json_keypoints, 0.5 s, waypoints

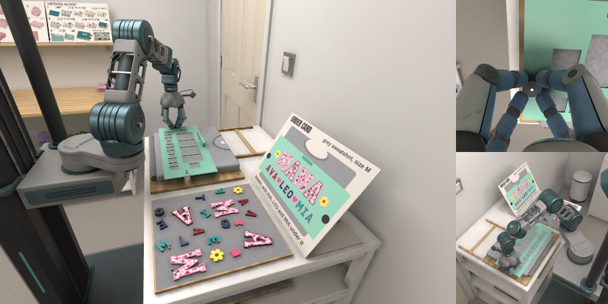R 369 292 69, 0 0 -100, -67 -74 0, 23, tips 0 -21 157, 21 0 157, 0 21 157, -21 0 157. Base. Camera 307 -775 507, 26 83 -49, 96 -28 2
{"arm": {"points": [368.7, 291.4, 188.8, 382.9, 307.7, 68.9, 354.4, 276.1, 68.8], "thumb": [0.0, -20.6, 157.0], "index": [20.6, 0.0, 157.4], "middle": [0.0, 21.0, 157.2], "ring": [-20.8, 0.0, 157.3]}, "base": [0.0, 0.0, 0.000]}

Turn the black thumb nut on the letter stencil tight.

{"arm": {"points": [369.0, 291.6, 188.6, 381.6, 288.5, 68.6, 357.0, 295.1, 68.6], "thumb": [0.0, -7.3, 150.5], "index": [-0.6, 0.0, 146.0], "middle": [0.0, -0.2, 145.8], "ring": [0.2, 0.0, 145.3]}, "base": [0.1, 0.0, -0.001]}
